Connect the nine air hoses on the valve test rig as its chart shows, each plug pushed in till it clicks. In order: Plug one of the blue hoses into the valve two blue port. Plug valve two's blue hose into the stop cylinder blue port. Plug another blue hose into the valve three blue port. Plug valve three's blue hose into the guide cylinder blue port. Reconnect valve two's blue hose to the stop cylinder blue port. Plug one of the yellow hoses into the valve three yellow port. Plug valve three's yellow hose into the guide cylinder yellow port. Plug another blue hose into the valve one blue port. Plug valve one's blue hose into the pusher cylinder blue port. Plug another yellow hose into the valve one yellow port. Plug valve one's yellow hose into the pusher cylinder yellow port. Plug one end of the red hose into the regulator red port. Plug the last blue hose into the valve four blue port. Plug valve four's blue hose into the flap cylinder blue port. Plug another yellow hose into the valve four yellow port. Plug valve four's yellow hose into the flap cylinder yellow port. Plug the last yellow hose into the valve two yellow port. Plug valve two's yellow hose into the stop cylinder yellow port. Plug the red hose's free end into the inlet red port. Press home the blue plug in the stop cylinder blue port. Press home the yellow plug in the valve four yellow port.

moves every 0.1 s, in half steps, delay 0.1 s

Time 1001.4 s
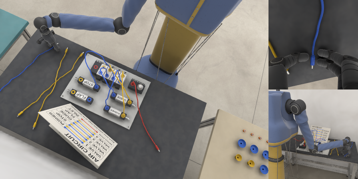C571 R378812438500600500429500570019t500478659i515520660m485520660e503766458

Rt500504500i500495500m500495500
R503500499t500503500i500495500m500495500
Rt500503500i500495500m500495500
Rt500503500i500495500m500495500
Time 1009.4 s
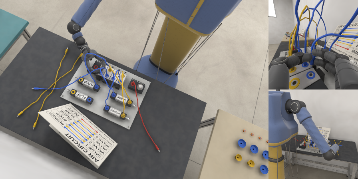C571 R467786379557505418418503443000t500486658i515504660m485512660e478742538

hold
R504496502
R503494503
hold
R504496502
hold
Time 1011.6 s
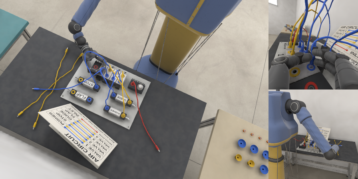C571 R468792381556511418419487443001t500486658i515505661m485512660e477740539

R501520503
R501524503
R502526501
R502528501
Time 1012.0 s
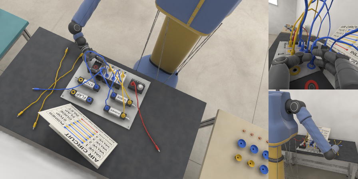C571 R468793381556511418419486443001t500486658i515506661m485512660e476740539

R502528501
hold
hold
R502522501
R502516501
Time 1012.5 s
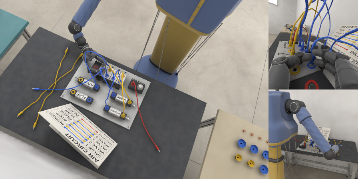C571 R468793381556511418419486443001t500486658i515506661m485512660e476740539

R502512501
R502508501
hold
R503508499
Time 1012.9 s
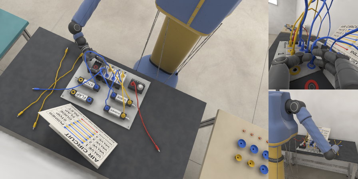C571 R467793381556511418419487443001t500486659i515506661m485512660e476740539

hold
hold
Rt500517489i500485490m500486492
Rt500510493i500493494m500492495
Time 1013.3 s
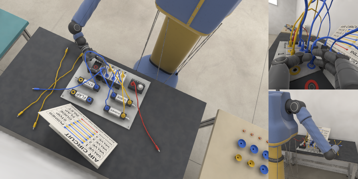C571 R467793381556511418419487443001t500486659i515506661m485512660e476740539

Rt500499499i500507498m500502499
Rt500493500i500513499m500508500
Rt500493501i500513499m500509500
R503500499t500493501i500511500
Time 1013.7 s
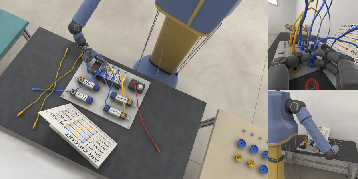C571 R467794381556511418419487443015t500480658i515517660m485518660e477740539

Rt500497500i500505500m500503500
Rt500499500i500500501
R504494502t500501500i500498500m500499500
R504482502
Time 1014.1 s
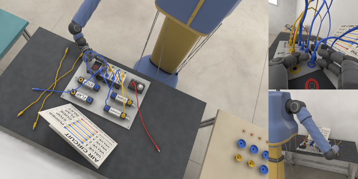C571 R468794381556511418419487443021t500477659i515521660m485521660e477740539

R502476501
R502482501
hold
hold
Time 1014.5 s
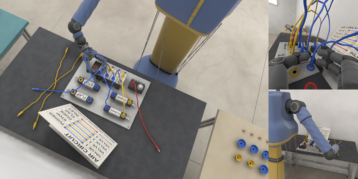C571 R467791381556511418419487443019t500478659i515520660m485520660e477740540

Rt500504500i500495500m500496500
hold
Rt500504500i500495500m500495500
Rt500504500i500495500m500495500
Ri500495500m500495500
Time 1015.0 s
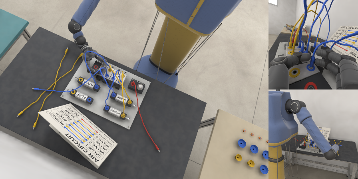C571 R467791381556511418419487443010t500483659i515515660m485515660e477740540

Rt500501500i500495500m500495500
Rt500498500i500494500m500501500
Ri500494499
Ri500494499
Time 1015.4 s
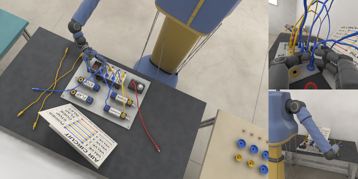C571 R467791381556511418419487443008t500482659i515510661m485514660e477740540

Ri500494499
Ri500494499
Rt500503499i500498499m500499500
Rt500510495i500494495m500493497
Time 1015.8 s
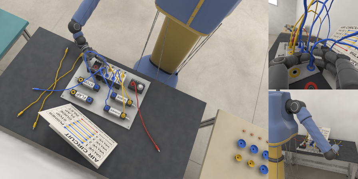C571 R467791381556511418419487443007t500481659i515507661m485515660e477740540

Rt500516491i500489492m500488494
Rt500519488i500485490m500486492
Rt500517490i500486492m500487493
hold
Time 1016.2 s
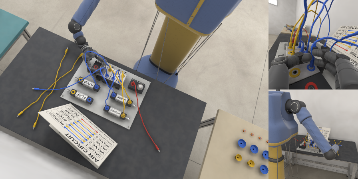C571 R468791381556511418419487443001t500485657i515505659m485512659e477740540

Rt500516490
Ri500487492m500486493
Rt500517490
R503502499
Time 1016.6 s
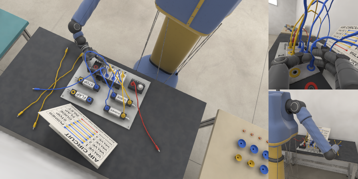C571 R468791381556511418419487443000t500486658i515505659m485512659e477740540

R503514499i500486492
R502522501
R502524501
R502526501
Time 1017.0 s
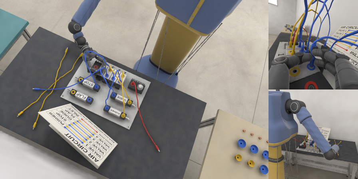C571 R468793382556511418419487443000t500486658i515505660m485512659e476740539

R503518499
R503520499
hold
R503516497
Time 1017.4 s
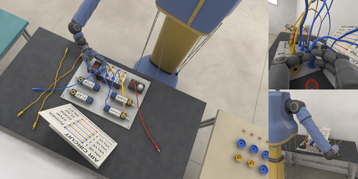C571 R467793382556511418419486443000t500486658i515505660m485512659e476740539

R503512497
R503506497
R503500497
R503498497
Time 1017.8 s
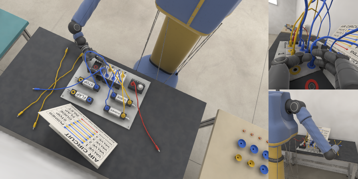C571 R467792382556512418419487443000t500486658i515505660m485512659e476740539

hold
hold
R504498500
R504500500
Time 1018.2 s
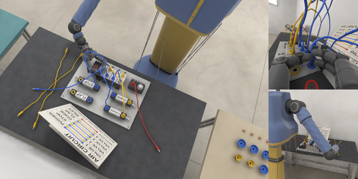C571 R467792381556511418419487443000t500486658i515505660m485512659e477740540

R503506497
R503508497
R503506499
R503504499t500515491i500489493m500488494
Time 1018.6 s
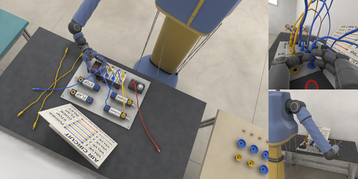C571 R467792381556511418419487443000t500486658i515505660m485512659e477740539

Rt500505496i500500497m500496497
Rt500494501i500513500m500507500
Rt500490502i500517500m500510500
Rt500490502i500515500m500511501
